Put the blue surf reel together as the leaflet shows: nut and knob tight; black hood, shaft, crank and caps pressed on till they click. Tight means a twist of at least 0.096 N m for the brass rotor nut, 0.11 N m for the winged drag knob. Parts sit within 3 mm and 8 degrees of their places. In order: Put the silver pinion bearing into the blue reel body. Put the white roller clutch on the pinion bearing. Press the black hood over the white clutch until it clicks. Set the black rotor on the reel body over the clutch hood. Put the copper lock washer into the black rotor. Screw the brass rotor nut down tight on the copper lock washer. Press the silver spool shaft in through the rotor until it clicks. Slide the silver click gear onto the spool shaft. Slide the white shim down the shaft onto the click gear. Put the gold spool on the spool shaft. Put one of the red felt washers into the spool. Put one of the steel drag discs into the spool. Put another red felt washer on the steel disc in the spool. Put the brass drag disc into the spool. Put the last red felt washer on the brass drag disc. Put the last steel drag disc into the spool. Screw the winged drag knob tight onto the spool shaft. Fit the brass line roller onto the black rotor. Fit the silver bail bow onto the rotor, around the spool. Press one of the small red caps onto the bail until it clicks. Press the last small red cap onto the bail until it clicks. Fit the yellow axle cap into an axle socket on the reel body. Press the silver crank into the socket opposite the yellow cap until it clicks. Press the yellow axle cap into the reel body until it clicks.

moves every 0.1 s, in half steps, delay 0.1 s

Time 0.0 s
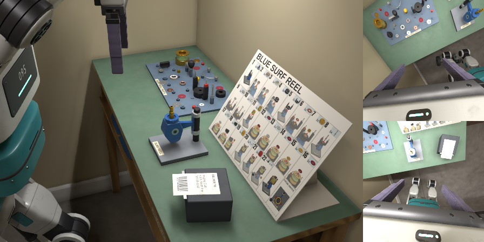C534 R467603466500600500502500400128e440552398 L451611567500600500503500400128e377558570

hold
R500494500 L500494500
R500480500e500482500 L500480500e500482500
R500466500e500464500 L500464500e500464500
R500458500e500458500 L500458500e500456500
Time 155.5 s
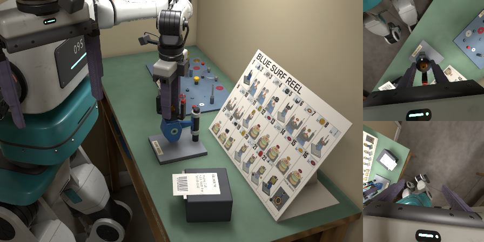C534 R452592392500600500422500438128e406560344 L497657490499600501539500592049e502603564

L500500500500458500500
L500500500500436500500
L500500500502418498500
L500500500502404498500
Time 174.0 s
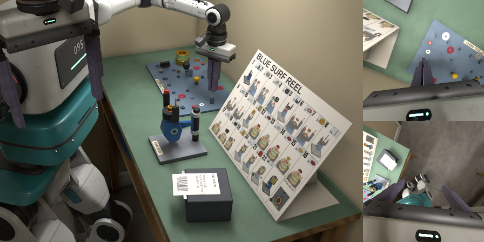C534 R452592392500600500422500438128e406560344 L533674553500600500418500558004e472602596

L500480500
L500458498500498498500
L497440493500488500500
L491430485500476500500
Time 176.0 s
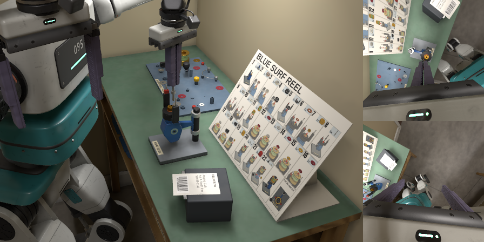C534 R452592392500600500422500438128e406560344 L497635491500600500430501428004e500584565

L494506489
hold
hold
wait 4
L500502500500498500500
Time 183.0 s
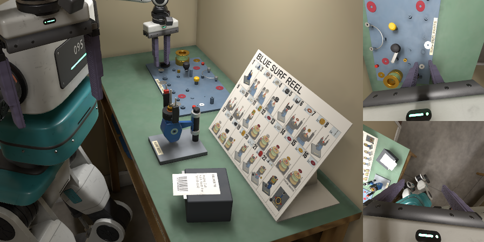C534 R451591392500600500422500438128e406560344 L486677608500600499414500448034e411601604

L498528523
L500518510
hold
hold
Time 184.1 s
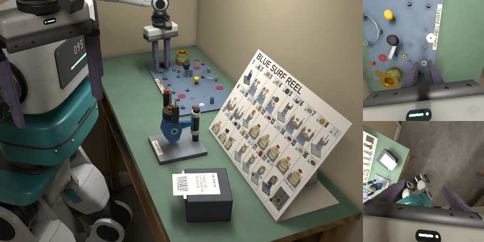C534 R452592392500600500422500438128e406560344 L486682612500600500414500449034e412601604

L498516500
L500518500500496500500
L500512500
hold
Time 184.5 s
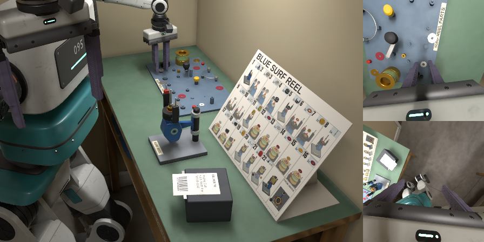C534 R452592392500600500422500438128e406560344 L485685612500600500417500444034e412601604

hold
L500500500500502500466
hold
L500500500500500500500
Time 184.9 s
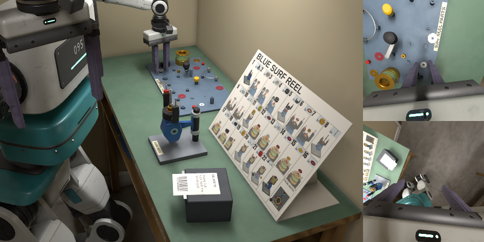C534 R452592392500600500422500438128e406560344 L485686612500600500417500445034e413601604

hold
hold
hold
L500496500
L501478496
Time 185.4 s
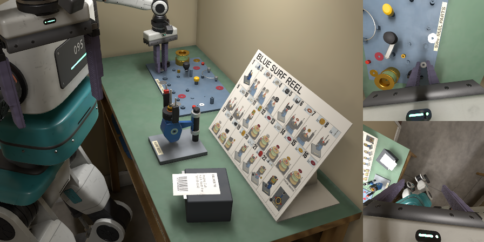C534 R452592392500600500422500438128e406560344 L485686612500600500417500445020e412601604

L506460487500498500500
L514452467500496500500e504500501
L522450443500496500500e515504503
L529450427500496500500e522502506
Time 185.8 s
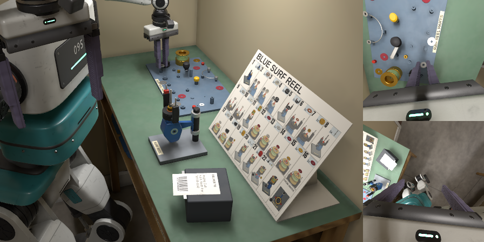C534 R451592392500600500422500438128e406560344 L487677607500600500418501443020e413601604

L529452417498494500500e534500508
L526456413498494500500e542498508
L526456412498494500500e544502508
L521458410
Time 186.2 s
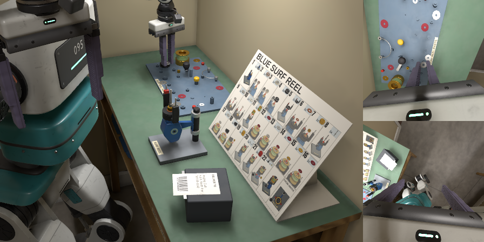C534 R452592392500600500422500438128e406560344 L493666588501600501420501440020e421601606

L521460410498496500500
L519462407498494500500
L516460405500494500500
L514462406500494500500
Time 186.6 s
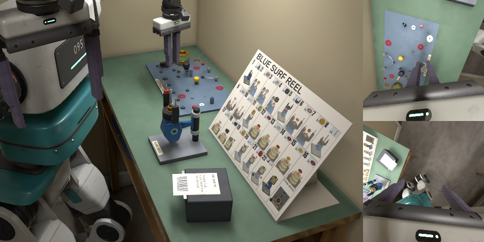C534 R452592392500600500422500438128e406560344 L498657568501600500423501437020e436599606

L512464406498496500500
L510464406498496500500
L506464405498494502500
L504466404498494502500
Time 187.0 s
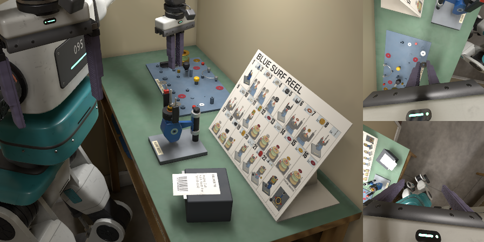C534 R452592392500600500422500438128e406560344 L500649547501600501425501434020e457597603

L504466404498494500500
L502466404498494500500e591474452
L500468404498496500500e585468445
L495470403498496500500e581466435
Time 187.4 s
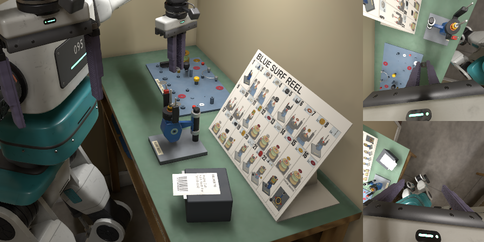C534 R452591392500600500422500438128e406560344 L500642528500600501428500431020e473593595

L493474402498494500500e576466428
L492476404498494500500
L488480409498496500500
L487488421498496500500
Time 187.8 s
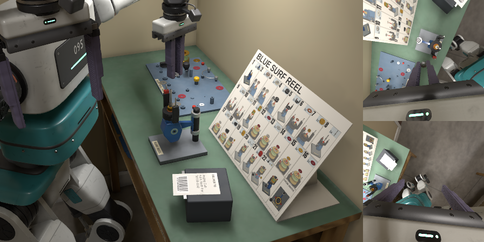C534 R452592392500600500422500438128e406560344 L499635503500600501431500428020e494584574

L488498437
L492508459498498498500
L496512478
L498510490
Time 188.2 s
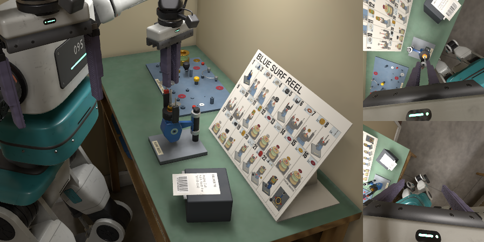C534 R452592392500600500422500438128e406560344 L496635491500600500433500426020e499582565

hold
hold
hold
hold
hold
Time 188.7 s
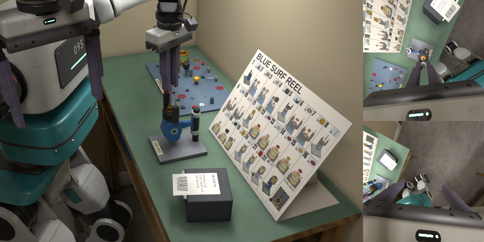C534 R452592392500600500422500438128e406560344 L496636490500600500432500426020e499583564

hold
L500500500503498504500
L502500500507498507500
L504502497507500507500
L502504498
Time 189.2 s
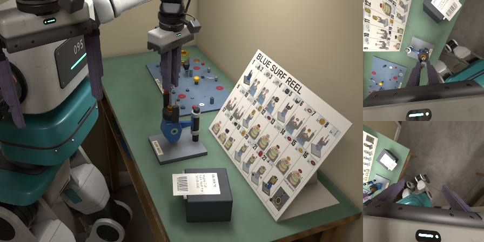C534 R452592392500600500422500438128e406560344 L497636490496600503433500426020e501582562

L500506500
L500508502500500500500
L502510500
L502512500
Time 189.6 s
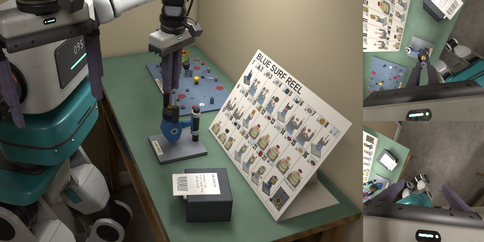C534 R452592392500600500422500438128e406560344 L497638490496600504433500426020e501583562

L500512500
L498512500
L498510500
L500510502
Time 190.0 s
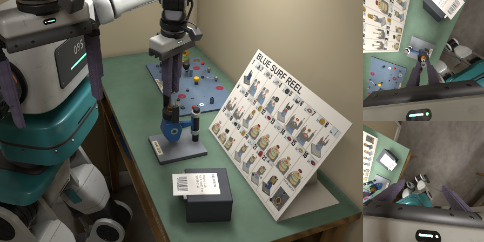C534 R452592392500600500422500438128e406560344 L497640490496600504433500426020e501584562

L500512502
L500512500
L500512500
L500512500
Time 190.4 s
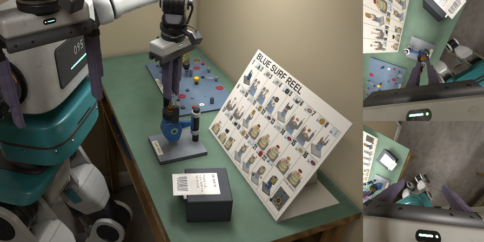C534 R452592392500600500422500438128e406560344 L497643490496600504433500426020e501586562

L500510500
L500510500
L500512500
L500512500
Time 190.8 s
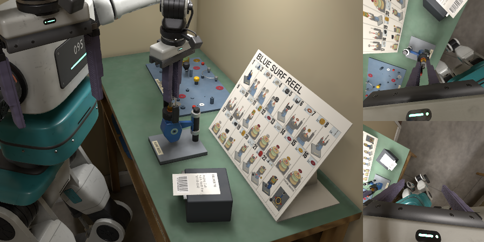C534 R452592392500600500422500438128e406560344 L497646490496600504433500426020e502587562

L500510502
L500510502
L498512500
L498510500e500498498
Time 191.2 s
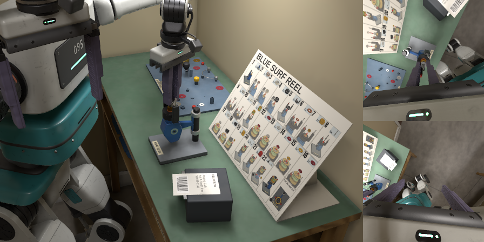C534 R451592392500600500422500438128e406560344 L497648490496600504433500426020e502588562

hold
hold
L500500502500500500510
hold
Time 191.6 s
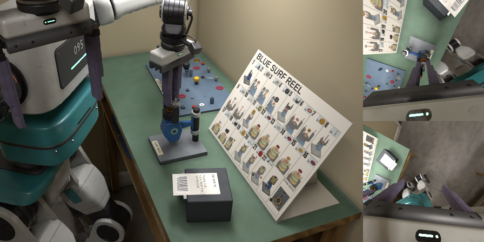C534 R452592392500600500422500438128e406560344 L497649490496600504433500426020e501588562

hold
L500500500
hold
L500482498
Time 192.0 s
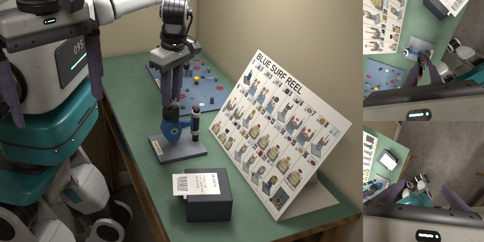C534 R452592392500600500422500438128e406560344 L497649490496600504433500426030e501588563

L500460500
L502440502500490500500
L503430507500480500500
L508444521500478498500
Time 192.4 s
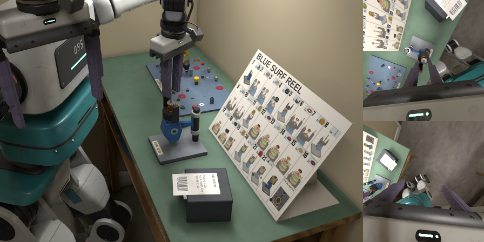C534 R452592392500600500422500438128e406560344 L497636491496600503439500421030e500582563

L515468536500476498500
L524500552500470498500
L531528565502466498500
L533550573502462498500e458528567
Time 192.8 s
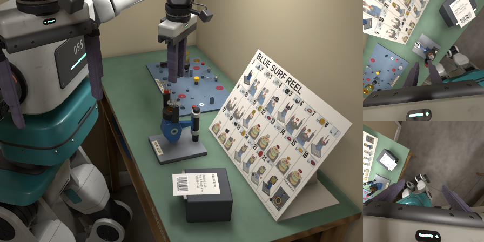C534 R452592392500600500422500438128e406560344 L501634500497600502455501411030e496582570

L533560575500458498500e450530569
L533566575500456498500
L533570573499456496500
L533570573499456496500
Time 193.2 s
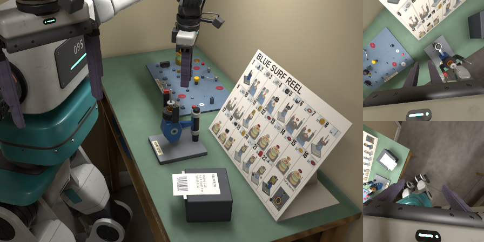C534 R452592392500600500422500438128e406560344 L510650519498600501491501400030e483592587

L531570574500456498500
L532570571500456498500
L532570571499458496500
L532570569501474496500
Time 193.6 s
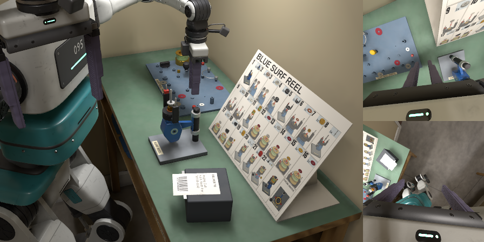C534 R452592392500600500422500438128e406560344 L517666535499600500524500403030e472598595

L529570568502492498500
L526562558
L521554547
L514542530
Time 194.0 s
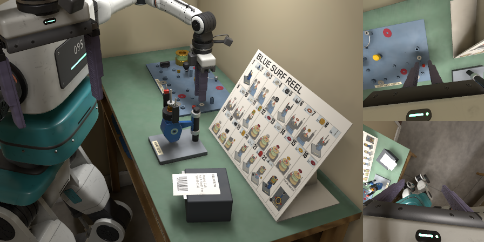C534 R452592392500600500422500438128e406560344 L522680548500600500528500404030e468601598

L507530517
L503516507
hold
hold
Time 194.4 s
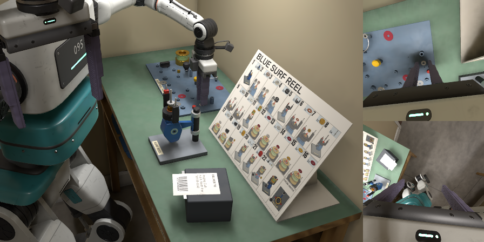C534 R452592392500600500422500438128e406560344 L524685550500600500528500404030e468602598

hold
L500500500
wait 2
L500512500
L500524500498498502500
L500518500
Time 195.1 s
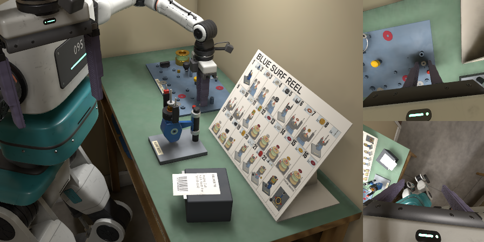C534 R451592392500600500422500438128e406560344 L523687550500600500528500404030e468602598

L502504500500500500500
hold
L500502500500500500470
L500502500
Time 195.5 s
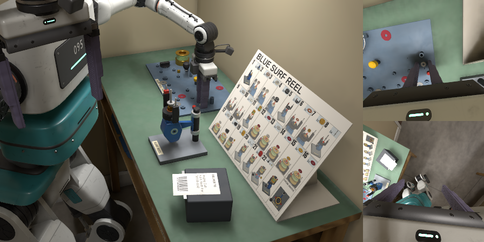C534 R451592392500600500422500438128e406560344 L524688550499600500528500404030e468602598

hold
hold
hold
hold
L497490496500504500500
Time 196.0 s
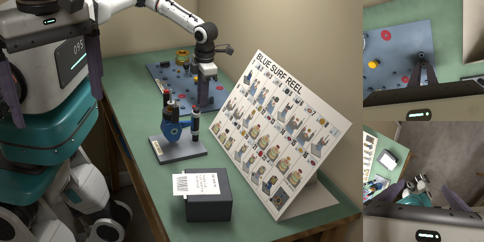C534 R451592392500600500422500438128e406560344 L524688550499600500529500404016e468602598

L497464493500510500500
L492438479500518498500
L482424461500528500500e506482499
L475418446500534500500e515480495
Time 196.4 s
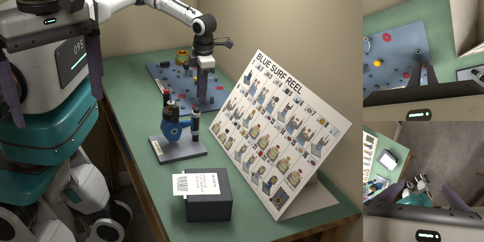C534 R452591392500600500422500438128e406560344 L522678547501600500518499402016e467601598

L472418438500536502500e524482485
L469422435500536502500e529480482
L468424431500536502500
L467428427500536502500
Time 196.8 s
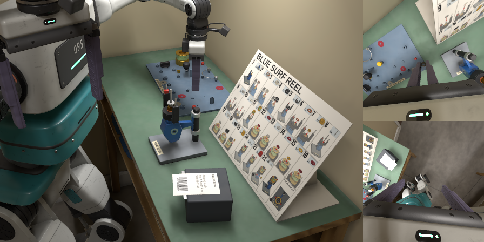C534 R452592392500600500422500438128e406560344 L516660533501600500490500400016e472596596

L467432425498536502500
L464434421498536500500
L464438419500536500500
L464446417500536502500
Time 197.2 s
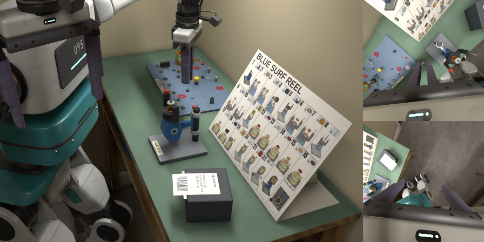C534 R452591392500600500422500438128e406560344 L508644516501600500463500407016e483591587

L461454416498534502500
L464464419498532500500e544466434
L468480429498528500500e535470440
L475494446498520500500
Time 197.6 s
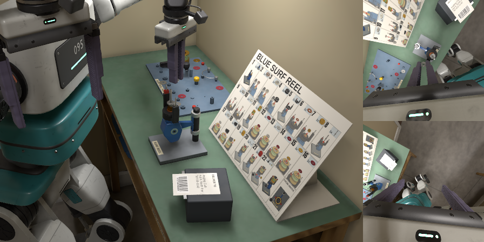C534 R451591392500600500422500438128e406560344 L499634496500600500438500421016e496581569

L485506464498514500500
L492510479498508500500
L497506493
hold
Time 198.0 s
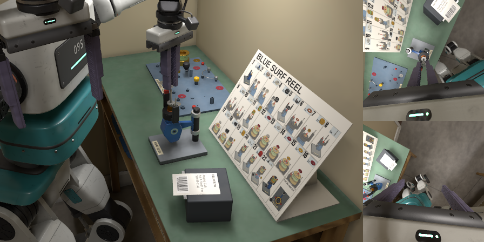C534 R452592392500600500422500438128e406560344 L496636490500600499433500426016e499581565

L500500500
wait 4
L502500500
L504502497502502502500
L504504497
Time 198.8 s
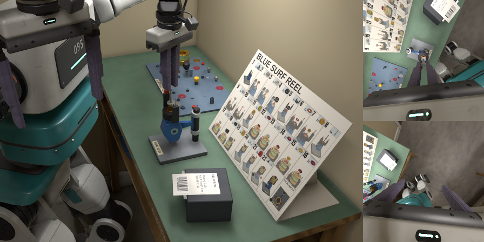C534 R452592392500600500422500438128e406560344 L496636490500600499433500426016e499581564

L502504498
L500506500
L498510500
L500512500
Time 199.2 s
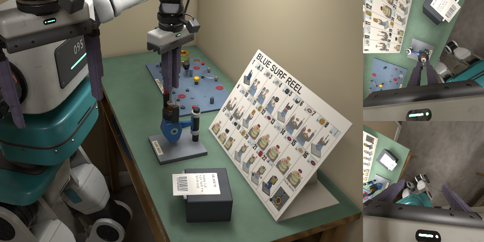C534 R452592392500600500422500438128e406560344 L497637490500600500432500426016e500582564

L500510500
L500510500
L500512500
L500512500
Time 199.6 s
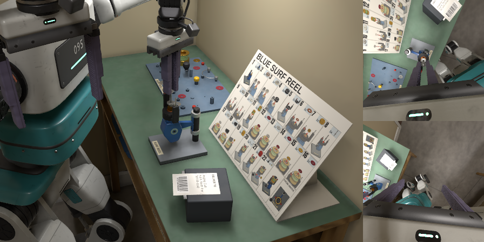C534 R452592392500600500422500438128e406560344 L497640490500600500432500426016e500583564

L500510500
L500510500
L500512500
L500512500
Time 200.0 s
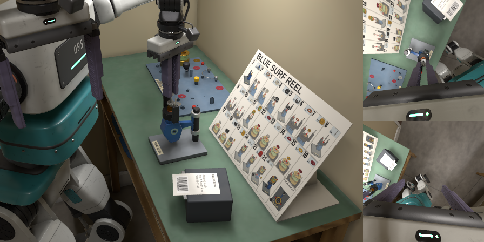C534 R452592392500600500422500438128e406560344 L497642490499600500432500426016e500584564

L500510500
L500510500
L500512500
L500512500
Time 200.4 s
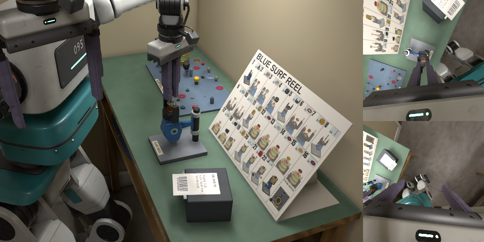C534 R452592392500600500422500438128e406560344 L497644490499600500432500426016e500585564

L500510500
L500510500
L500510500
hold
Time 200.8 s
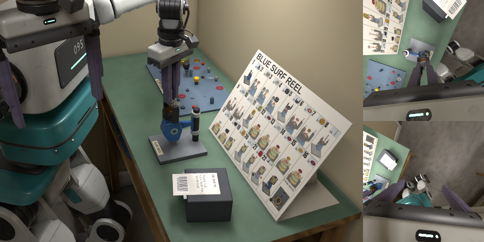C534 R452592392500600500422500438128e406560344 L497647490500600500432500426016e500586564

L500502500
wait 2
L500500500500500500510
L500500500500500500509
hold
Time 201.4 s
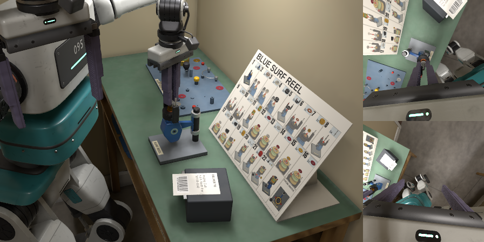C534 R452592392500600500422500438128e406560344 L497648490500600500432500426016e500587565

hold
hold
hold
L500494500
L500474500
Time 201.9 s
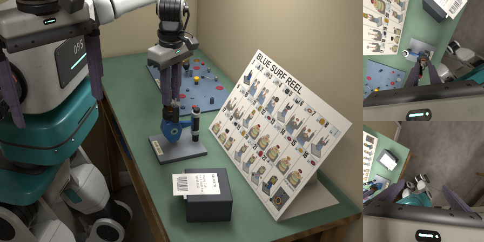C534 R452592392500600500422500438128e406560344 L497647490499600500432500426025e500587565

L500450502
L502430510
L503422524e482464514
L503436546e470472536
